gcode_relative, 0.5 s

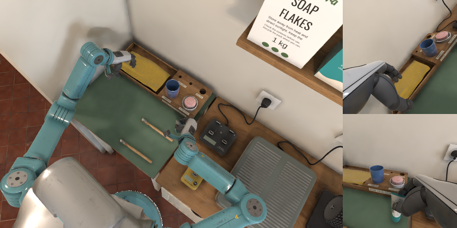R 523 -130 91, 24 53 -82, 91 -42 0, 6, tips 15 35 124, 21 55 126, 5 58 125. L 651 174 163, -1 1 -100, -90 43 1, 62, tips 15 -8 124, 21 -85 125, 4 -86 125. Base. Camera 154 -203 1106, 37 11 -92, 35 -93 3

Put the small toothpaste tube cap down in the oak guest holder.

T1 G91 G1 X68.0 Y-14.4 Z68.7 A-0.2 B0.0 C-20.6 S0.0
T2 G91 G1 X0.0 Y0.0 Z0.0 A0.0 B0.0 C0.0 S62.2
